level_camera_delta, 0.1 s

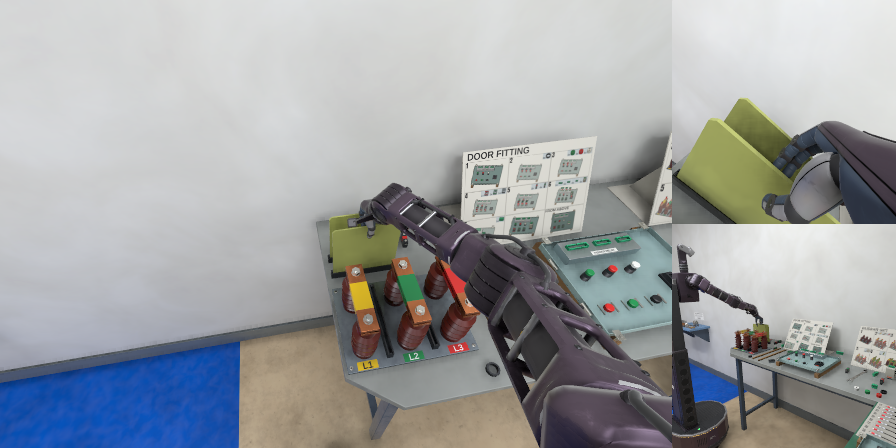R 79 628 532, 0 100 -3, -18 3 98, 24, tips 12 21 104, 20 58 105, 5 58 105, -8 34 55, -18 33 50. Base. Head -9 49. Camera 821, 0 75 66, 100 0 0

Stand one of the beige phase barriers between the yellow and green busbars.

R500506500t500500500i500500500m500500500l500500500 B500500500
